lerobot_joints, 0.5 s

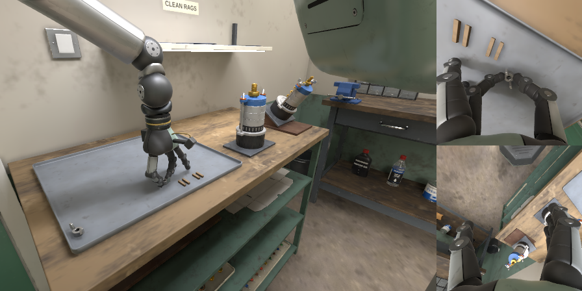R joints 141 36 -124 120 -69 34 79, 449 -183 362, 0 0 -100, 0 100 0, 126, tips 0 -75 145, 23 74 147, 0 74 147, -23 74 147. L joints 85 70 -121 121 -59 -19 112, 350 352 23, -1 0 -100, -91 41 1, 13, tips 0 16 144, 23 -86 142, 0 -15 146, -23 -82 143. Torso joints 832. Base. Camera -153 219 343, 92 -2 -40, -2 -100 2
{"right_j1.pos": 140.8, "right_j2.pos": 35.7, "right_j3.pos": -123.7, "right_j4.pos": 120.3, "right_j5.pos": -69.0, "right_j6.pos": 33.8, "right_j7.pos": 78.8, "right_grip.pos": 100, "right_thumb_x.pos": 0.0, "right_thumb_y.pos": -75.3, "right_thumb_z.pos": 145.1, "right_index_x.pos": 23.0, "right_index_y.pos": 73.6, "right_index_z.pos": 146.7, "right_middle_x.pos": 0.0, "right_middle_y.pos": 73.6, "right_middle_z.pos": 146.7, "right_ring_x.pos": -23.0, "right_ring_y.pos": 73.6, "right_ring_z.pos": 146.7, "left_j1.pos": 85.2, "left_j2.pos": 70.0, "left_j3.pos": -121.3, "left_j4.pos": 120.6, "left_j5.pos": -59.1, "left_j6.pos": -18.6, "left_j7.pos": 111.5, "left_grip.pos": 10, "left_thumb_x.pos": 0.0, "left_thumb_y.pos": 15.5, "left_thumb_z.pos": 144.4, "left_index_x.pos": 23.0, "left_index_y.pos": -85.6, "left_index_z.pos": 141.8, "left_middle_x.pos": 0.0, "left_middle_y.pos": -14.7, "left_middle_z.pos": 145.8, "left_ring_x.pos": -23.0, "left_ring_y.pos": -82.1, "left_ring_z.pos": 143.2, "t1.pos": 832.1, "forward.pos": 0.0, "left.pos": 0.0, "turn_left.pos": 0.0}

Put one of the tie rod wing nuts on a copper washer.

{"right_j1.pos": 140.7, "right_j2.pos": 35.6, "right_j3.pos": -123.8, "right_j4.pos": 120.1, "right_j5.pos": -69.0, "right_j6.pos": 33.7, "right_j7.pos": 78.7, "right_grip.pos": 100, "right_thumb_x.pos": 0.0, "right_thumb_y.pos": -75.3, "right_thumb_z.pos": 145.1, "right_index_x.pos": 23.0, "right_index_y.pos": 73.6, "right_index_z.pos": 146.8, "right_middle_x.pos": 0.0, "right_middle_y.pos": 73.6, "right_middle_z.pos": 146.8, "right_ring_x.pos": -23.0, "right_ring_y.pos": 73.6, "right_ring_z.pos": 146.8, "left_j1.pos": 94.0, "left_j2.pos": 69.9, "left_j3.pos": -114.5, "left_j4.pos": 126.9, "left_j5.pos": -72.8, "left_j6.pos": -10.9, "left_j7.pos": 115.5, "left_grip.pos": 0, "left_thumb_x.pos": 0.0, "left_thumb_y.pos": 10.4, "left_thumb_z.pos": 142.8, "left_index_x.pos": 23.0, "left_index_y.pos": -81.3, "left_index_z.pos": 143.4, "left_middle_x.pos": 0.0, "left_middle_y.pos": -6.2, "left_middle_z.pos": 142.8, "left_ring_x.pos": -23.0, "left_ring_y.pos": -78.2, "left_ring_z.pos": 145.0, "t1.pos": 832.2, "forward.pos": 0.0, "left.pos": 0.0, "turn_left.pos": 0.0}
